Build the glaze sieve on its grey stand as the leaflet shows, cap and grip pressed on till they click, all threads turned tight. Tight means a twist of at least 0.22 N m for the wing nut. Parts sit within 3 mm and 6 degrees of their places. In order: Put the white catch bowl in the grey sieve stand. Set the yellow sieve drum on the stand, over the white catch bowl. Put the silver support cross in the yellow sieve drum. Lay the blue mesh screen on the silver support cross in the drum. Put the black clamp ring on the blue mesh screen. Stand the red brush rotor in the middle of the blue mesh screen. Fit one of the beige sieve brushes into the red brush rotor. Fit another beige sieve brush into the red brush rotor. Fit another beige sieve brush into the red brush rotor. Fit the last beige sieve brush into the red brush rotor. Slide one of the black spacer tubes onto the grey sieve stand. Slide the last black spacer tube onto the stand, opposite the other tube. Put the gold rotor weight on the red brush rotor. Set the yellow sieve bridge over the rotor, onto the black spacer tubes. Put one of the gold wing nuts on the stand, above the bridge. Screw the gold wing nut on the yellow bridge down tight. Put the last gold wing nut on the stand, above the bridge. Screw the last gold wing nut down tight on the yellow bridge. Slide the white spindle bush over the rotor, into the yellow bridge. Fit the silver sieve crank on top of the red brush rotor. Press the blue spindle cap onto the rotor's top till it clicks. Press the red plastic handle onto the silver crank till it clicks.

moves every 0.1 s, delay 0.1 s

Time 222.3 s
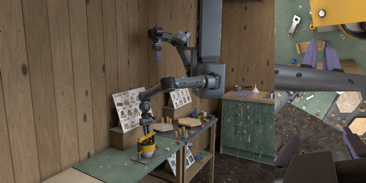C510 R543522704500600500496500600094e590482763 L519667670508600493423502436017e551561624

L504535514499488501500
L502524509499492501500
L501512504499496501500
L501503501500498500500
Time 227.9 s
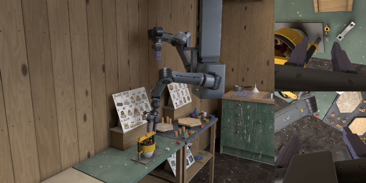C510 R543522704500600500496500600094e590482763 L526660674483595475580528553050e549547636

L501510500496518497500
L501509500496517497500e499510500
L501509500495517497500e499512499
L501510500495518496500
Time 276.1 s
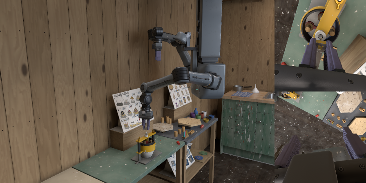C510 R543522704500600500496500600094e590483763 L515640639500600500407500538020e567541596

hold
L500505500
L500511499500499500500
L500515499
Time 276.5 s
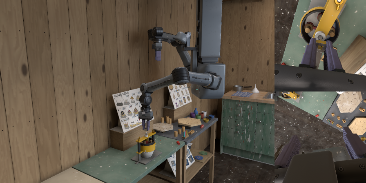C510 R543522704500600500496500600094e590483763 L515643639500600500407500537020e567542597

L500514500
L500511501
L500507500
L500504500
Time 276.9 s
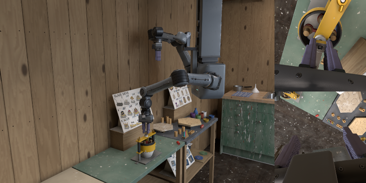C510 R543522704500600500496500600094e590483763 L515648639500600500407500537020e566545597

hold
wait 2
L500503500
L500507500
hold
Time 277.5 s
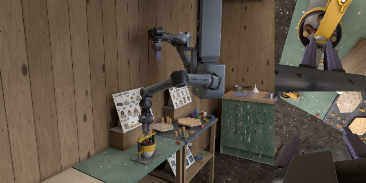C510 R543522704500600500496500600094e590483763 L515649639500600500407500537020e565546597

hold
L500501500
hold
hold
L500500500500503500500
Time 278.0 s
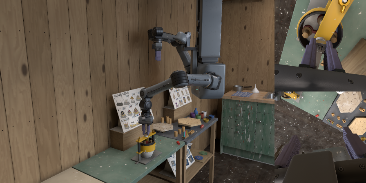C510 R543522704500600500496500600094e590483763 L515650639500600500407500537020e565546597

L500500500500507500500
L500500500500509500500
L500500500500510500500
L500500500500510500500
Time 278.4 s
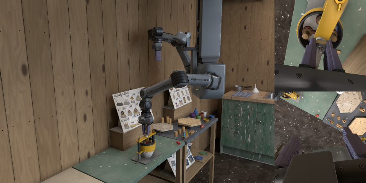C510 R543522704500600500496500600094e590483763 L515650639500600500412500548020e565546597

L500500500500510500500
L500500500500510500500
L500500500500510500500
L500500500500509500500
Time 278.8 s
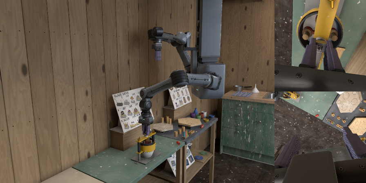C510 R543522704500600500496500600094e590483763 L515650639500600500421500561020e565545598

L500500500500508500500
hold
hold
L500500500500503501500
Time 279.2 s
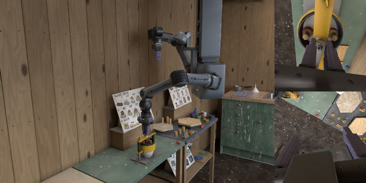C510 R543522704500600500496500600094e590483763 L515650639500600500426500567020e565545598

L500500500500505500500
L500500500500499500500
L500500500500492500500
L500500500500491500500
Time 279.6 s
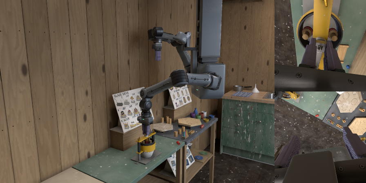C510 R543522704500600500496500600094e590483763 L515650639500600500424500565020e565545598

L499501500500493500510
L500501500500496500500
L500501500500498500500
hold
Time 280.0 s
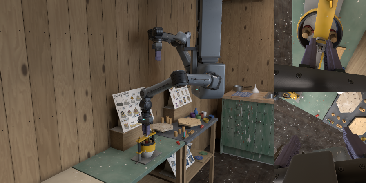C510 R543522704500600500496500600094e590483763 L515650639500600500420500560028e565546598

L500500500
hold
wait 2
L500490500e501491501
L500479501500499500504
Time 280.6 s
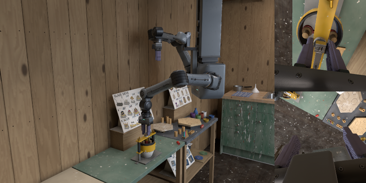C510 R543522704500600500496500600094e590482763 L515650639500600500420500560030e566544598

L499474508500495501500
L501476516501490502500
L501484522503486502500
L500494526503483503500
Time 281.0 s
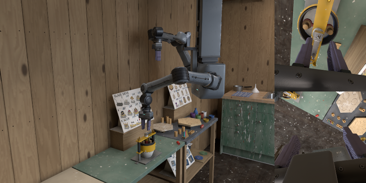C510 R543522704500600500496500600094e590482763 L515639644497600501414497551034e567540597

L500500529503482503500
L500502529504482503500
L500507528505482503500
L500512528505482502500e492508509
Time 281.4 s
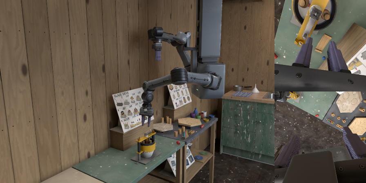C510 R543522704500600500496500600094e590482763 L515639655493600505405492528034e565542599

L500518528504482502500e490512511
L500522528504482502500e490517510
L501525528505482502500
L500525528506482502500
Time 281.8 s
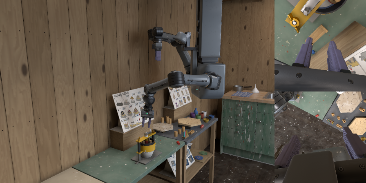C510 R543522704500600500496500600094e590482763 L516648669487599509401487497034e560551605

L500525529506483502500
L500525528506483502500
L500525528506482502500
L500525528506482501500
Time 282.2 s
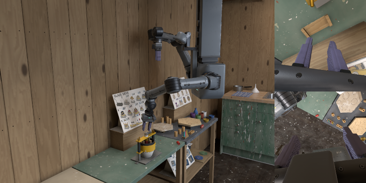C510 R543522704500600500496500600094e590482763 L516659681482597514406487469034e556561611

L500526528507483501500e494522516
L500525528507483501500
L501525528507483501500
L501525528507483501500
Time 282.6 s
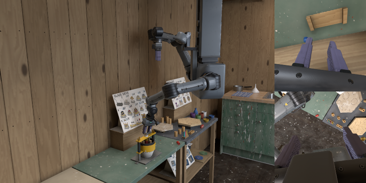C510 R543522704500600500496500600094e590483763 L516670694476596518418490444034e554572619

L500525527508483500500
L500523527508484500500
L501518521506488500500
L500512514504492500500
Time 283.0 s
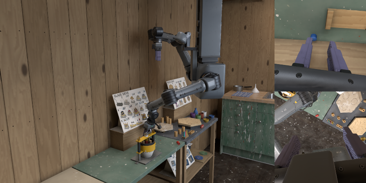C510 R543522704500600500496500600094e590483763 L517681706472593522435498424034e555583626

L499506506502495500500
L500502502
hold
hold
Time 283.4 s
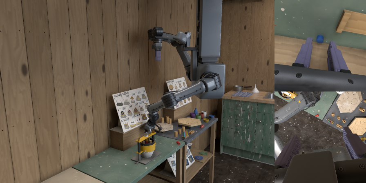C510 R543522704500600500496500600094e590483763 L517683708470593523439500420034e555585627

L498508501e499500504
L496515503
L496517505
L496516503
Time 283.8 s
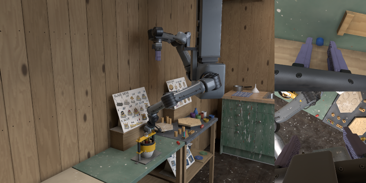C510 R543522704500600500496500600094e590483763 L516689709471593522439500421034e555588630

L497510502
L499503500500500501500
hold
L500500500500500500466
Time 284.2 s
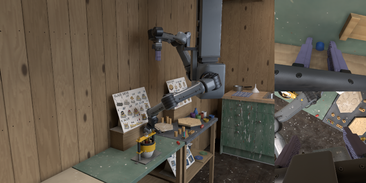C510 R543522704500600500496500600094e590483763 L515691710470593523439500421034e555589631

hold
hold
hold
hold
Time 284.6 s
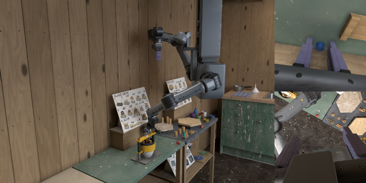C510 R543522704500600500496500600094e590483763 L515691710470593523439500421018e555589632

hold
hold
hold
L500490498
L500478493
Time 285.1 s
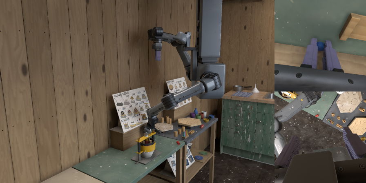C510 R543522704500600500496500600094e590483763 L515689710470593523439500421016e555588631

L500469481e499479477
L501465470e503475465
L501465461e507474461
L501465458
